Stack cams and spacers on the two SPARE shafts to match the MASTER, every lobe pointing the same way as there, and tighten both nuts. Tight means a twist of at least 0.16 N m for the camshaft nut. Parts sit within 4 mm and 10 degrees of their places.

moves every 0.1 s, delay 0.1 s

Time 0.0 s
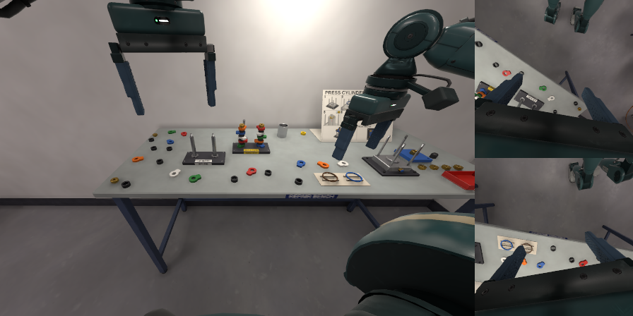C534 R568556329500600500408500460110e618522276 L472527318499600499409499460110e426505269 E476534

hold
B503501498
B509502494
B519505488
B529507483
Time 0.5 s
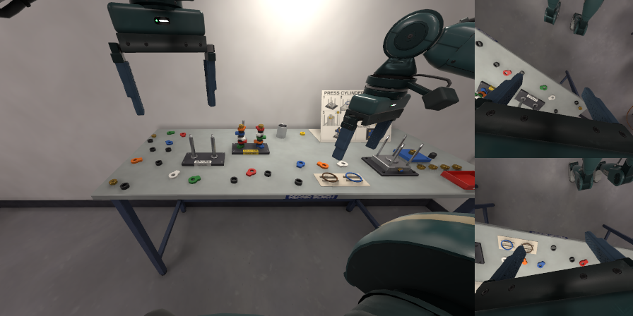C534 R568556329500600500408500460110e618522276 L472527318499600500409499460110e426505269 E476534

B538509477
B546511472
B552512468
B558513464
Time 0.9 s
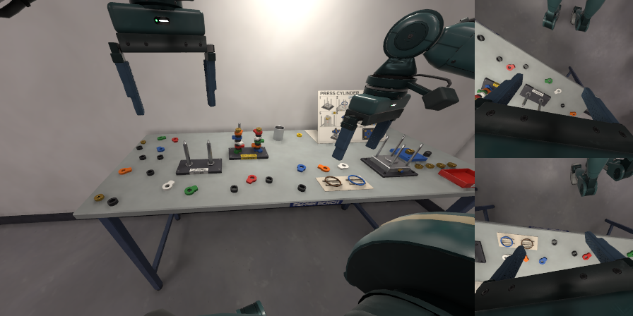C534 R568556329500600500408500460110e619522276 L472527318499600500409499460110e427505266 E476534

B562514462
B565515460
B566515459
B567515458
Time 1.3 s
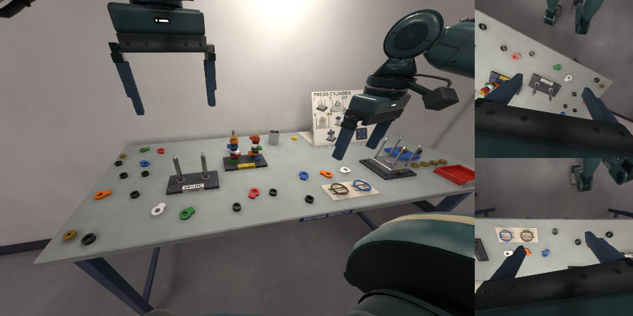C534 R568556329500600500408500460110e619522275 L472527318499600499409499460110e428505265 E476534

B566514459
B563514462
B559513464
B553512467
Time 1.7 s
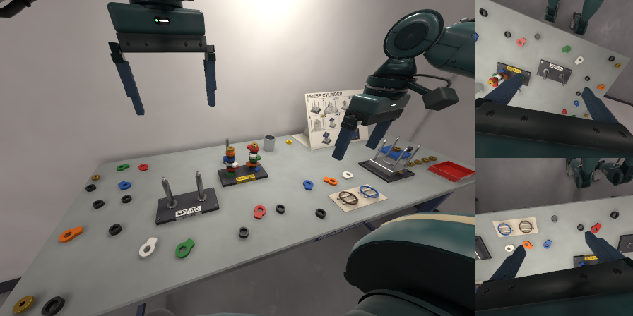C534 R568556329500600500408500460110e619522275 L472527318499600499409499460110e427505266 E476534

B546511471
B539509476
B530507481
B521505486
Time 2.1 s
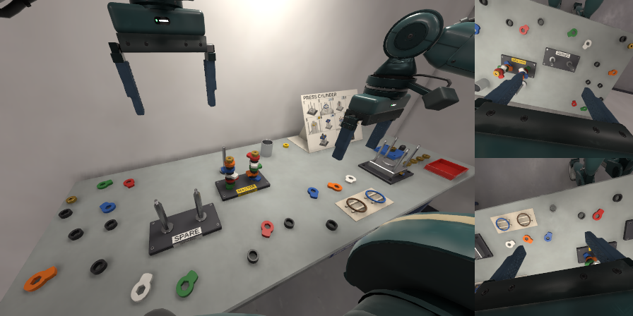C534 R568556329500600500408500460110e618522275 L472527318499600499409499460110e427505267 E476534

B511503493
hold
hold
hold
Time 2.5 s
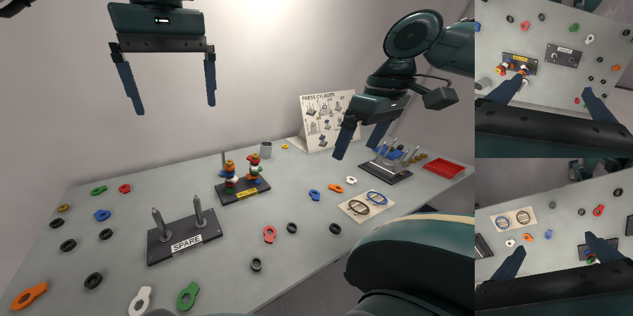C534 R568556329500600500408500460110e618522276 L472527318499600499409499460110e426505270 E476534

hold
hold
E505507
E518528
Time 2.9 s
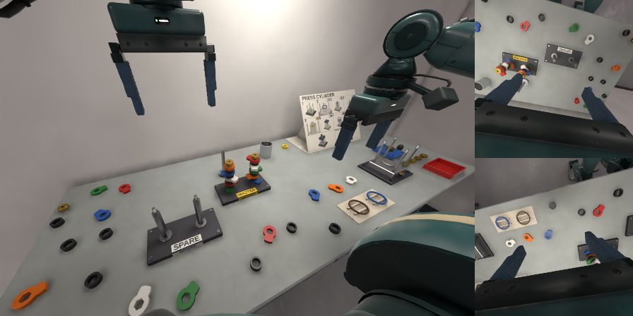C534 R568556329500600500408500460110e618522276 L472527318499600499409499460110e426505269 E476534

E536555
E547573
E544568
E529545
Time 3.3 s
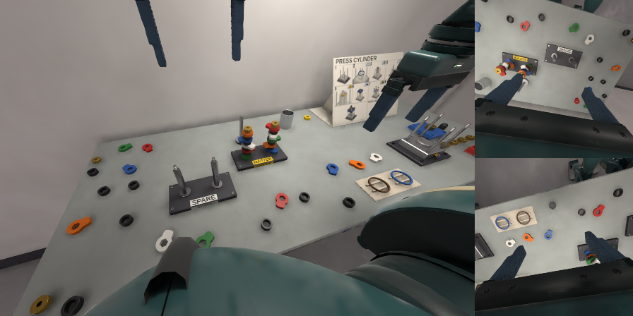C547 R582551319500600500404500473110e624516260 L486522322499600500404499473110e433500280 E484547

hold
hold
hold
hold
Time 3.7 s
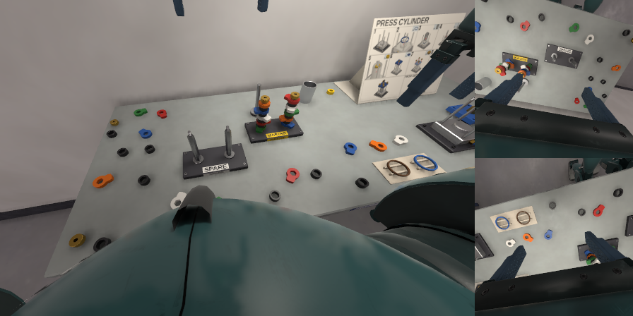C554 R588548314500600500402500480110e626514252 L493519324499600500402499480110e437497286 E489553

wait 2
R504507495503495501460e503507487 L493508500498494499460e490501500
R507515489507491502460e504508470 L486517501497488499460e480501499
R508518486509488502460e500501458 L482521502496485498460e475501498
R510524484509482503460e493491446 L477526502495480497460e470499494
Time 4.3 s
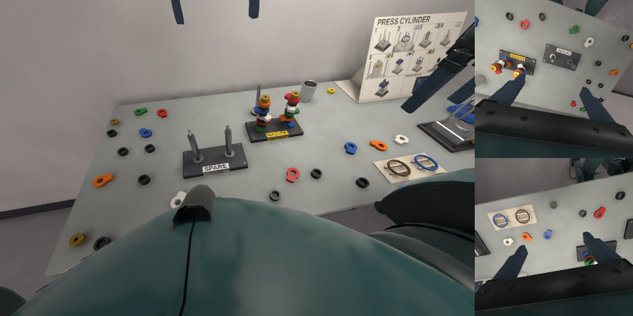C554 R590551311498600505404499474099e627516245 L490523324500600497404499472097e433498286 E489553

R514532482510475505464e488494440 L471534503493475496460e463502492
R516536482509469506500e491508450 L466539504493471495467
R516538485507462505500 L463543505493468494500
R514537493503457502500 L462545506493466493500
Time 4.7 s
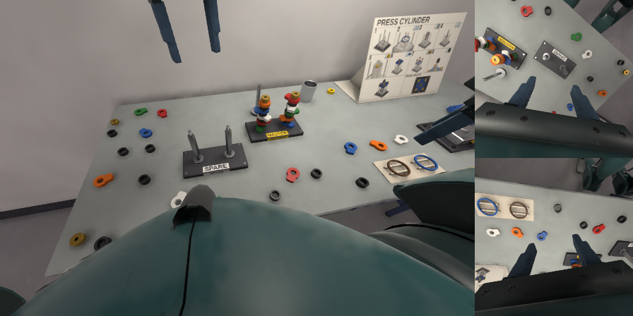C554 R595564304487598517419500442063e623515223 L478537325508599490420500440061e418500284 E489553

R512533501499455498500 L461546506493466492500
R509529509497454492500 L461546506495466491500
R506524518497455485500 L461546507496466491500
R503518526498457480500 L460545507497466490500
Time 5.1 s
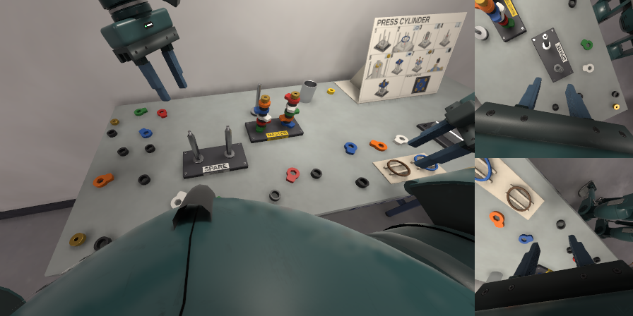C554 R601579304481598506472500404054e626522227 L461556327526596489460500408046e396511278 E489553

R501514532501460476500 L459545508499466490500
R499512537505463473500 L459545507500466491500
R498511542510466472500 L459545507501467491500
R496515545514469473500 L459545507503467491500
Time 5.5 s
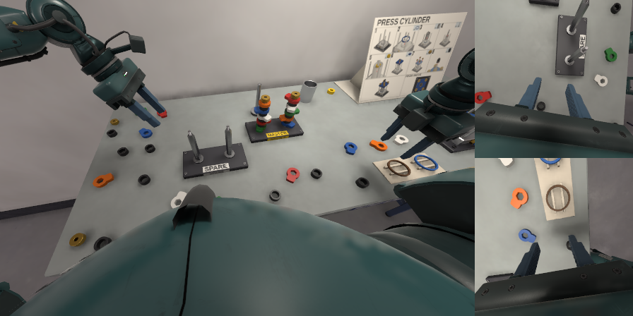C554 R601586317513599505533500405054e630529248 L444576330541591504511500401046e379524266 E489553

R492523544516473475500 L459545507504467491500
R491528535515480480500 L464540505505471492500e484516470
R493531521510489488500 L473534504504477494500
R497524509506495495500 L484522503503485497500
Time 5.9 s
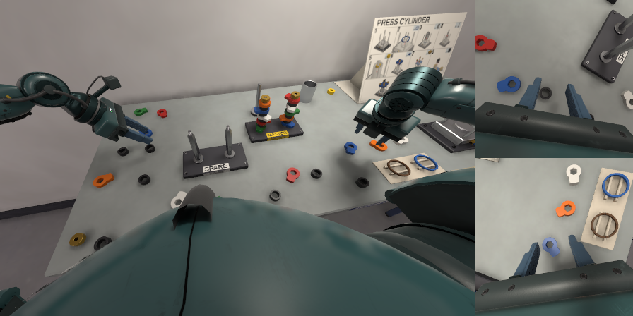C554 R598595335539586534567499426054e629538262 L427595333545584530555500417046e369533251 E489553

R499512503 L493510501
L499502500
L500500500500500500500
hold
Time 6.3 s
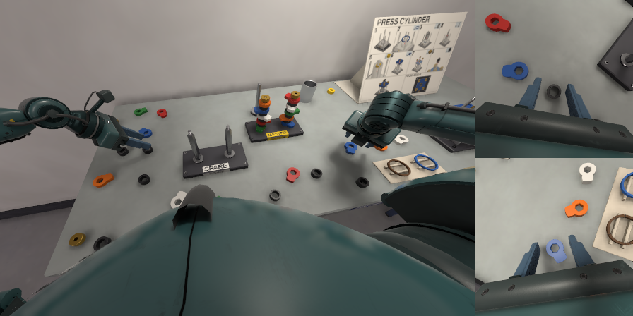C554 R597601337541582540570500429054e628540264 L423601334543582538566500425046e368535248 E489553

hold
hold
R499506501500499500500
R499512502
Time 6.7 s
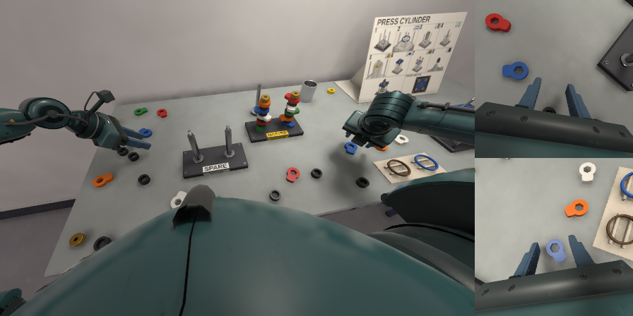C554 R597601337541582540570500429054e628540264 L423601334543582538566500425046e368535248 E489553

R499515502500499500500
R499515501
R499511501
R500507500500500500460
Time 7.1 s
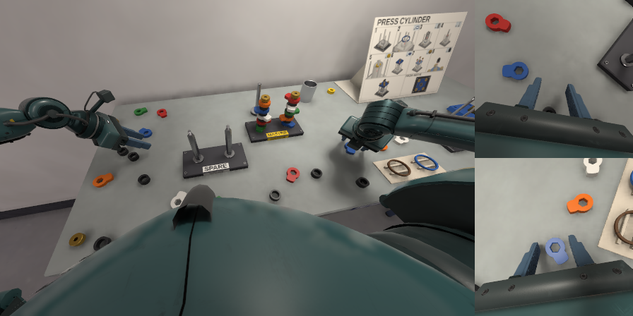C554 R596607338540582541571500430054e628542265 L423601334543582538566500425046e368535248 E489553

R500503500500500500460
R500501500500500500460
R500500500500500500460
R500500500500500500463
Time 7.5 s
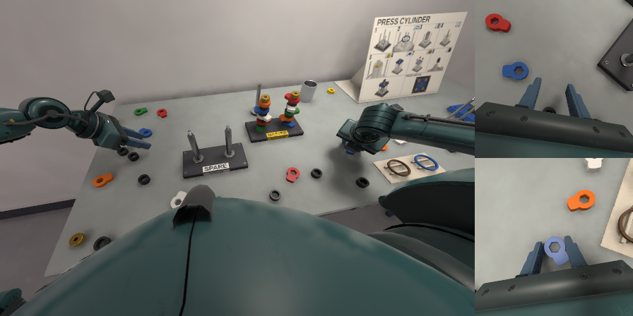C554 R596609338540582541571500430037e628543266 L423601334543582538566500425046e368535248 E489553

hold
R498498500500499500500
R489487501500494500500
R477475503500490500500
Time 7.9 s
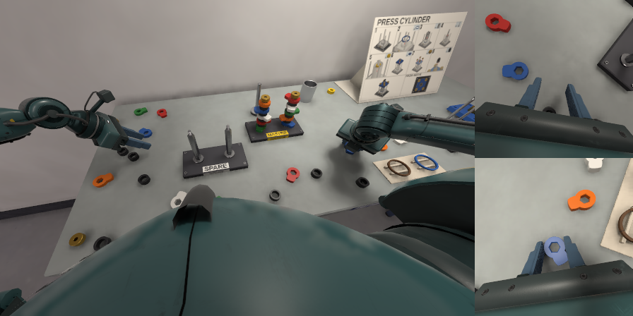C554 R595608338539582541572500431037e627543266 L423601334543582538566500425046e368535248 E489553

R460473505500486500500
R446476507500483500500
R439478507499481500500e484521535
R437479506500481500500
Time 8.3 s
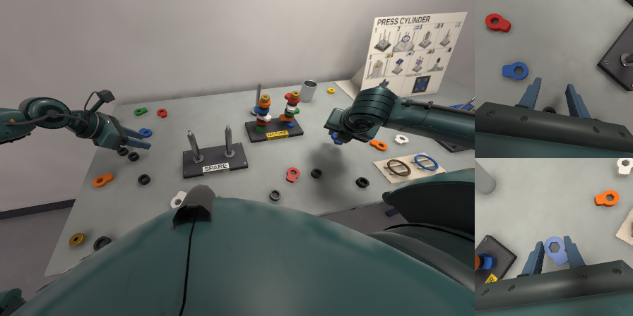C554 R576597340529582549586500449037e625547271 L423601334543582538566500425046e368535248 E489553

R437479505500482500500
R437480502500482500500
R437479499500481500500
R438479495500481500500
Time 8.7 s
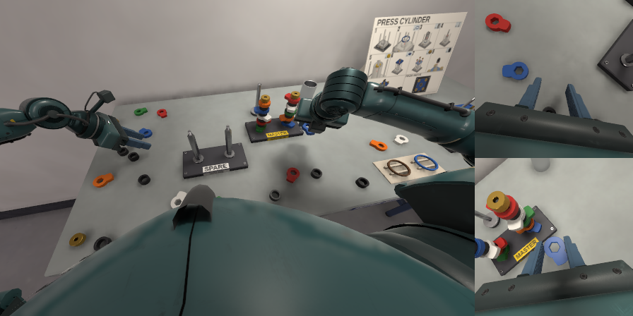C554 R549588341515582555597500475037e614556289 L423601334543582538566500425046e368535248 E489553

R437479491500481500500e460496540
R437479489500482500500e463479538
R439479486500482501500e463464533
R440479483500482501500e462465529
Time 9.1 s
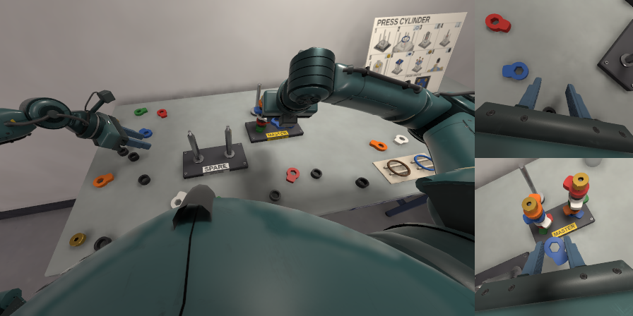C554 R522578337499582557600499502037e597554307 L423601334543582538566500425046e368536248 E489553

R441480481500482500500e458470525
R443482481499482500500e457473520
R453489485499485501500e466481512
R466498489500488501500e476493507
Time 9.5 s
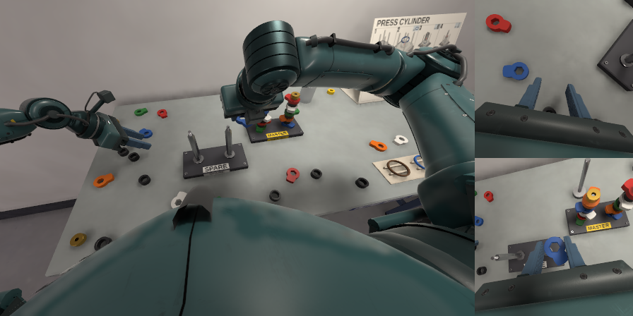C554 R497570329484582555596499528037e579540318 L423602334543582538566500425046e368536248 E489553

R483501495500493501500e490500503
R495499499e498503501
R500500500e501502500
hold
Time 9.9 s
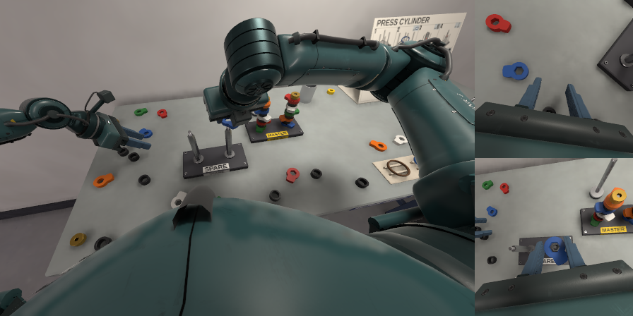C554 R490570327479582553593500537037e573539320 L423602334543582538566500425046e368536248 E489553

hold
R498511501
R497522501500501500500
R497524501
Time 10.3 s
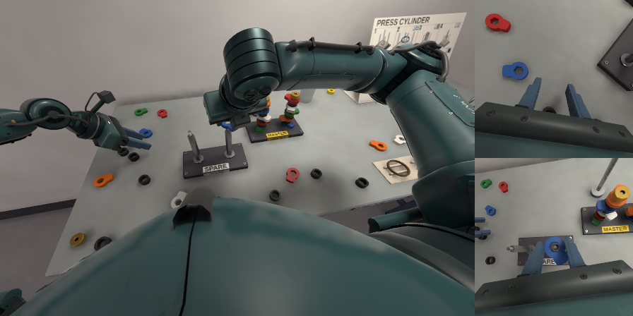C554 R490574327479582553593500536037e573540320 L423601334543582538566500425046e368536248 E489553

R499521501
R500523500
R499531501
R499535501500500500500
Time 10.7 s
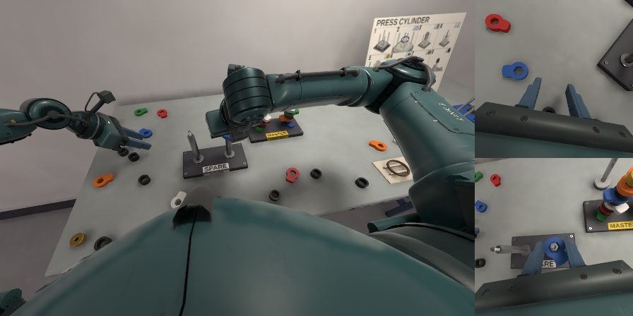C554 R489584327480582554593500536037e572545319 L423601334543582538566500425046e368535248 E489553

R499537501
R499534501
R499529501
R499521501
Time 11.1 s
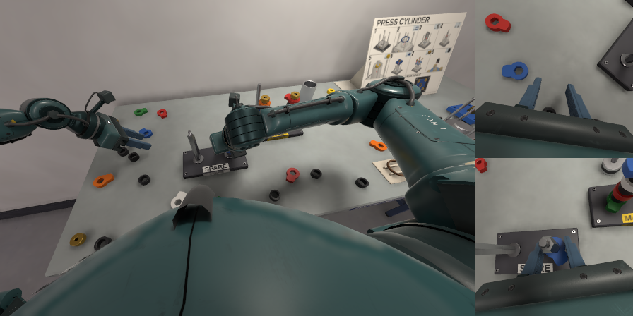C554 R489599327480582553593500536037e573553318 L423601334543582538566500425046e368536248 E489553

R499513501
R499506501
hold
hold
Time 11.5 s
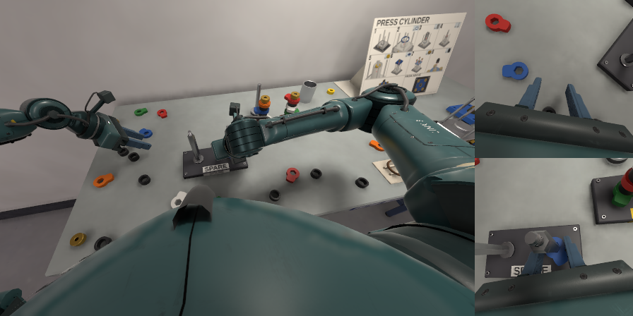C554 R489603327480582554593500536037e573556317 L423601334543582538566500425046e368536248 E489553

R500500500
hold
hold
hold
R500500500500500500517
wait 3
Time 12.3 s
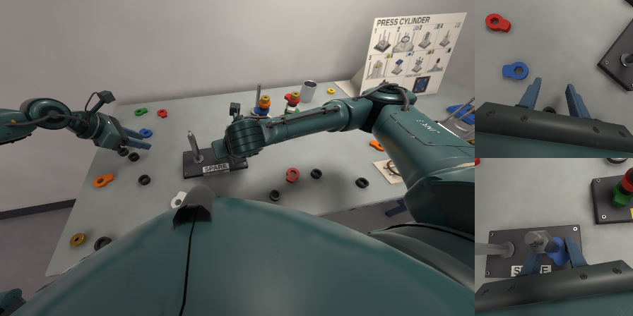C554 R490603327479582554593500536045e574556317 L423601334543582538566500425046e368536248 E489553

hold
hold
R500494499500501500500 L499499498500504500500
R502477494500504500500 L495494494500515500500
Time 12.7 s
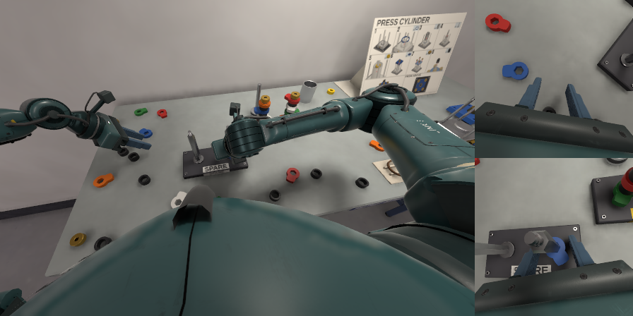C554 R490603327480582554593500535054e574556317 L423601334543582537566500425046e368535248 E489553

R504459489500507500513 L489492488500526500500
R506446485500510500500e485470508 L483497481500535500500
R513442486500512500500e489450507 L480502479500537500500
R528447492500515500500e507435498 L484506483500532500500
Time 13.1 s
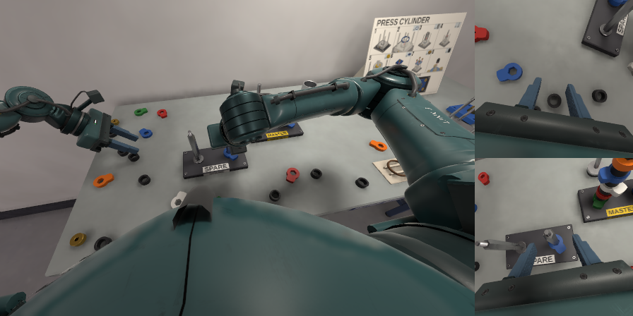C554 R492584322486582556597500525067e570549320 L417600328555582517530500405046e368538247 E489553

R544462501500517500500e529438487 L490507489500523500500
R556488511499517500500e549469480 L496504495500511500500
R563507517499516500500e557500475
R565514520500516500500e557514471
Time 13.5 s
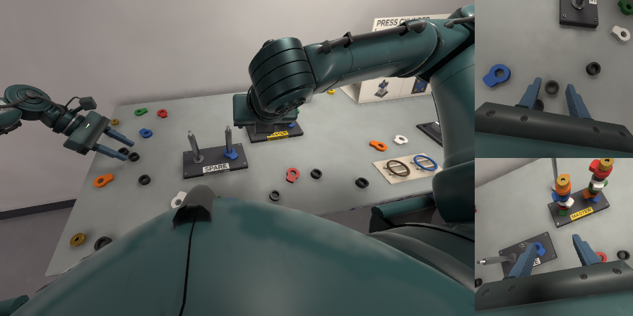C554 R512573324499582557600500501067e581527316 L414601324558581502503500400046e369540251 E489553

R564515520500515499500e556514466
R564516519500515499500
R564516517500515500500
R565516515500515500500
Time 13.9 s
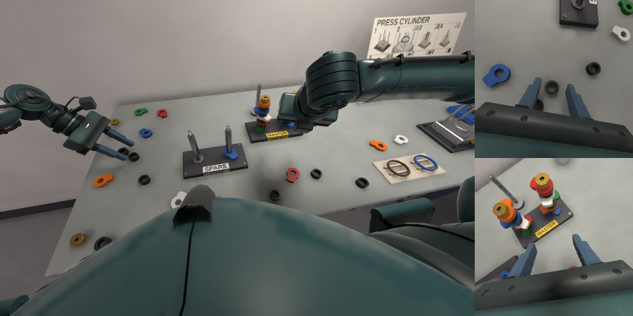C554 R540580333512582556598500478067e606533301 L414601324558582502503500400046e369540250 E489553

R565516513500515500500
R565516510500514500500
R565516507500514500500
R565516504500515500500
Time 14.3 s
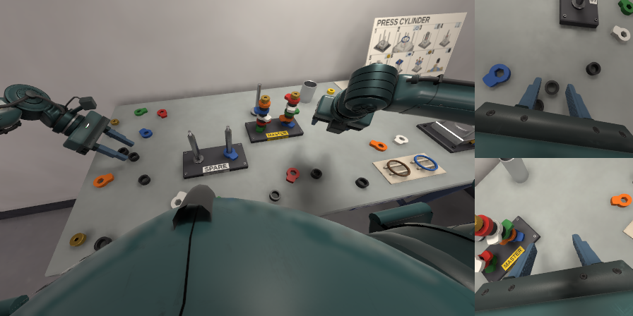C554 R568587338524582552591500458067e622539280 L414601324558582502503500400046e369540250 E489553

R565516502500515500500
R566516501500514499500
R566516499500514500500
R565516499501515500500
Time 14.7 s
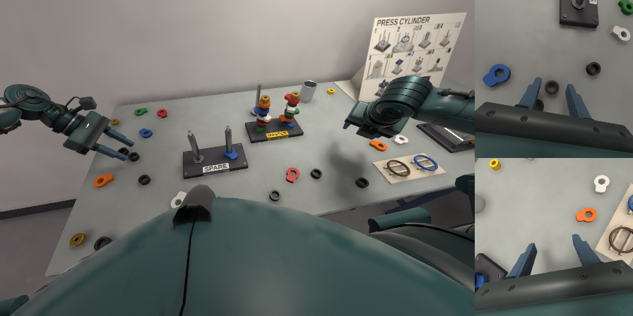C554 R597594339535582545579500439067e629540262 L414601324558582502503500400046e369540250 E489553

R559517499501514500500
R546517499500511500500
R531513499500507499500e501502496
R514507499500504499500e500503499
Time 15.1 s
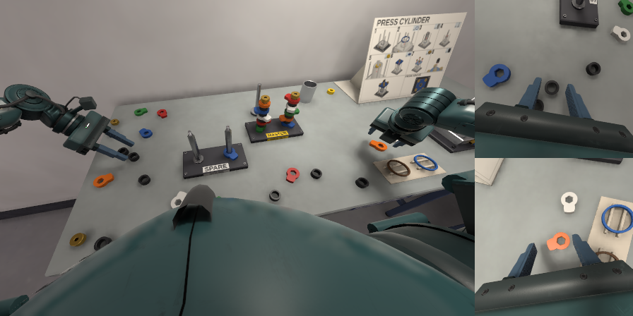C554 R620601339542582538567500426067e630540252 L414601324558582502503500400046e369540250 E489553

hold
hold
hold
hold
L502506500
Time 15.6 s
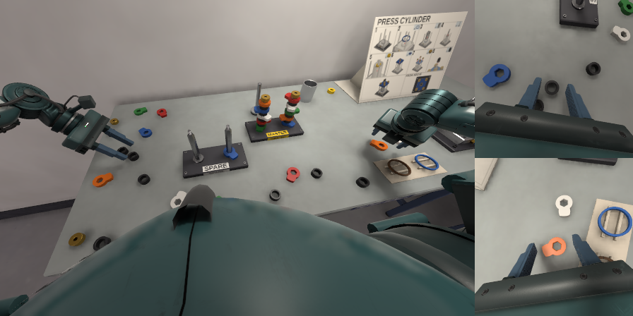C554 R622601339544582537565500424067e630540252 L414601324558582502503500400046e369539250 E489553

L503512500
L503514500
L501512501500500501500
L500509500
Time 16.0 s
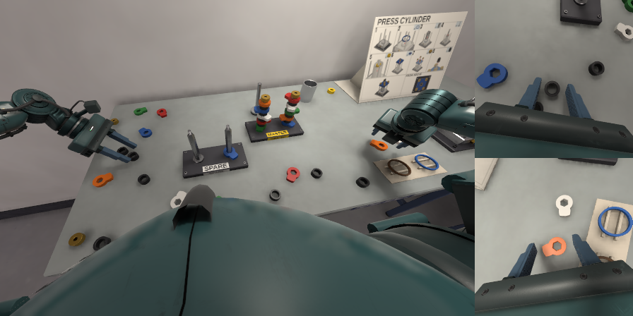C554 R622601339544582537565500424067e630540252 L415604324558582502503500400046e369541251 E489553

L500505500500500500460
L500503500500500500460
L500501500500500500460
L500500500500500500463
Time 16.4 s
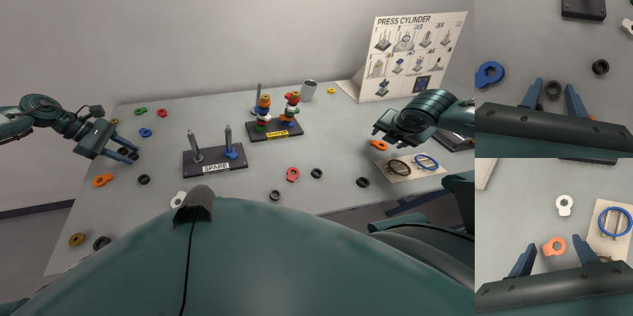C554 R622601339544582537565500424067e630540252 L415607324557582501503500400037e369542252 E489553

hold
hold
L501498501500499500500
L508487503500493500500e498491496
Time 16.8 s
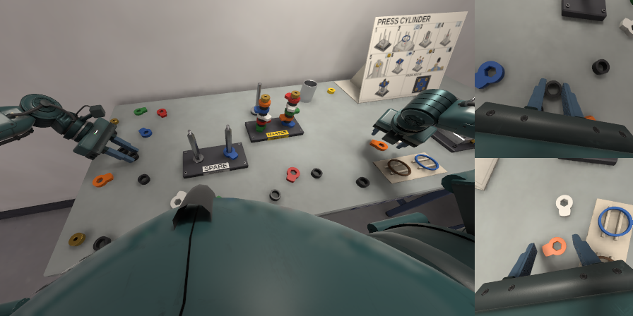C554 R622601339544582537565500424067e630540252 L415607324557582502503500400029e369542252 E489553

Re500500500 L518476506501486500500
L533471510501480500500
L545472514500476499500e502485504
Re500500499 L552473517500475499500e506480513
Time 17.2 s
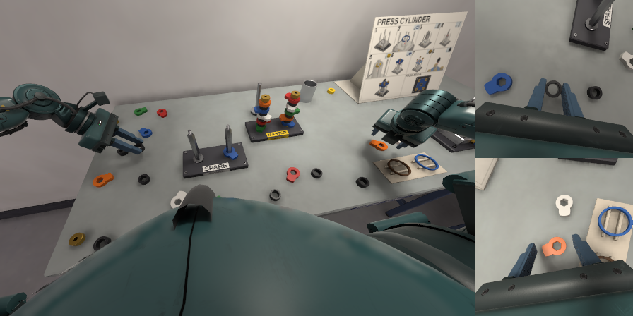C554 R622602339544582537565500424067e630540252 L425598327555582515526500403029e369538250 E489553

L554475515500474499500e510476518
L552476511500475499500e514473521
L550476508500476499500
L548478504500476499500
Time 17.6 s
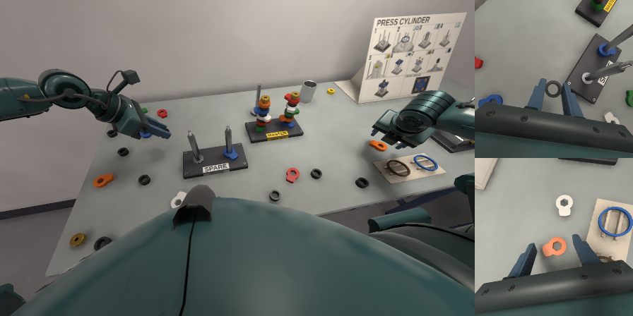C554 R622602339544582537565500424067e630541252 L447588333546582534559500420029e373528257 E489553

L547478500500476499500
L548477495500476499500
L550476491500475499500
L551476489500475499500e549467529
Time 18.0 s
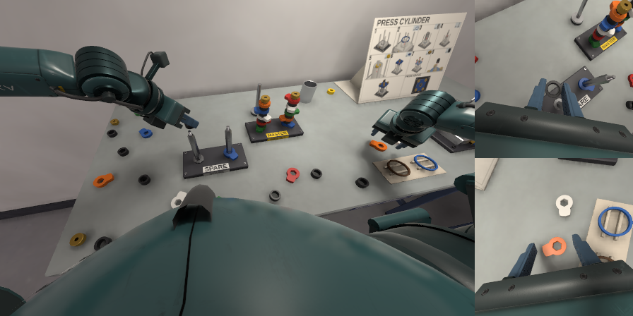C554 R622602339544582537565500424067e630541252 L468578332531582548584501445029e385515269 E489553

L550477487499475499500e558467527
L544482487499477499500
L534492490500481499500
L520499494500487499500
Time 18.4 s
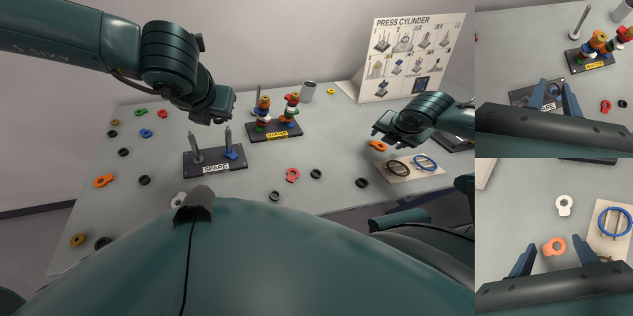C554 R622603339544582537565500424067e630541252 L488570327513582556597501477029e408502281 E489553

L508500498500494499500
hold
L500500500
L500500500
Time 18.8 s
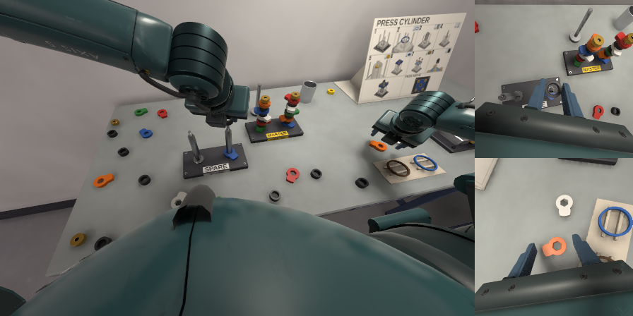C554 R622602339544582537565500424067e630541252 L491570326509582557599500485029e416500283 E489553

L500506500
L499517501
L500523501
L500521501
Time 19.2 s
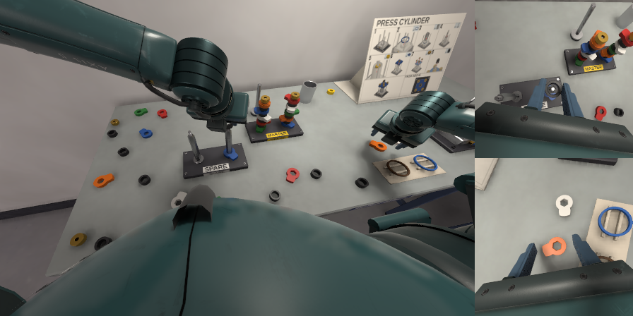C554 R622602339544582537565500424067e630541252 L491575326509582557599500485029e417502284 E489553

L500520500e505507505
L500524499
R500503502500499500500 L500529500
R500508503500498500500 L500534500
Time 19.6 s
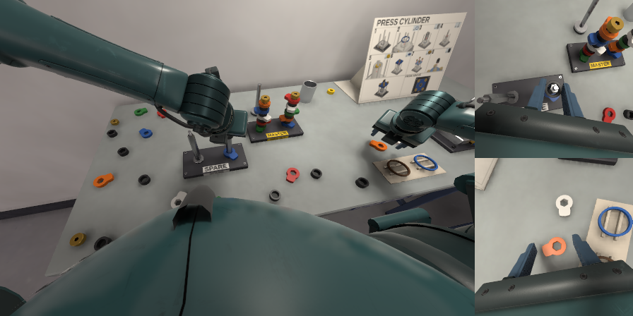C554 R622602339544582537565500424067e630541252 L491584326509582557599500485029e418506287 E489553

R499512503500497500500 L500533500
R500513502 L500530500e507515508
R500512501 L500523500e506511506
R500508501 L500514500e503509504
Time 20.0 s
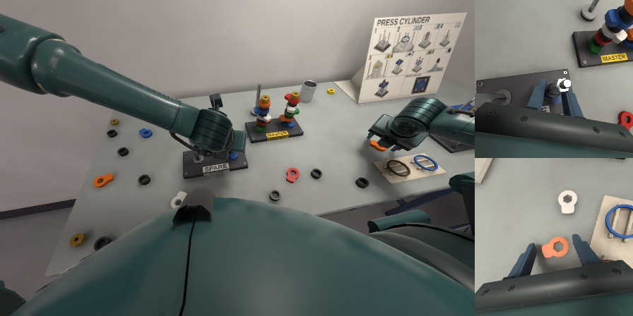C554 R622607340543582539568500426067e630541253 L491598326509582557599500485029e421514292 E489553

R500504500 L500507500
L499503500
R500500500
hold
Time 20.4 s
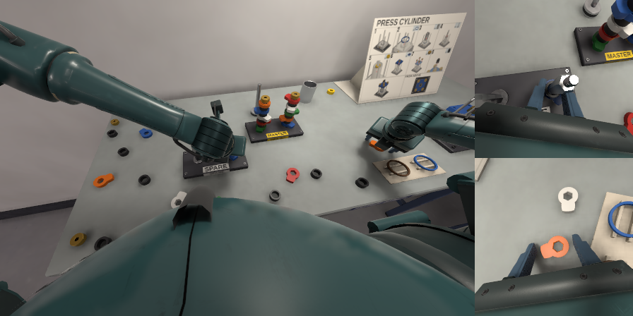C554 R622609340543582539568500426067e630541254 L491601326509582557599500485029e422517293 E489553

hold
L500500500
hold
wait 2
R500500500500500500460 L500500500500500500517
